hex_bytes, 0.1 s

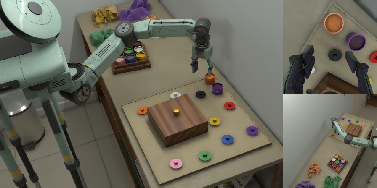R 165 1164 1474, -1 100 0, 82 1 -58, 68. Base. Camera 1290, -8 65 75, 99 12 0

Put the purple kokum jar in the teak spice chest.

81890B83D8008008006FC800800800
